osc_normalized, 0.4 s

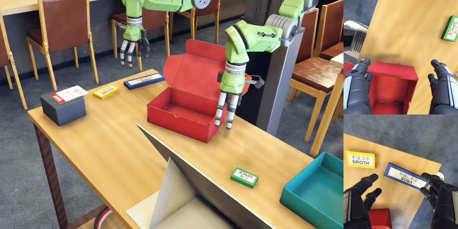R 478 -241 114, 0 0 -100, -95 -32 0, 94, tips 19 -57 147, 18 53 146, -18 53 147, -18 -54 147. L 470 264 107, 0 0 -100, 88 47 0, 126, tips 19 74 146, 18 -74 147, -18 -74 147, -18 74 147. Base. Camera 1193 782 672, -56 -61 -56, -75 66 4

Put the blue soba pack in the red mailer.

[-0.090, 0.058, 0.019, 0.011, 0.002, 0.736, -0.26, 0.000, 0.030, 0.000, 0.000, -0.043, -0.001, 0.000, -0.042, -0.001, 0.000, 0.040, -0.001, 0.000, 0.000, 0.000, 0.000, 0.000, 0.000, -1.00, 0.000, 0.000, 0.000, 0.000, 0.000, 0.000, 0.000, 0.000, 0.000, 0.000, 0.000, 0.000, 0.000, 0.000, 0.000]
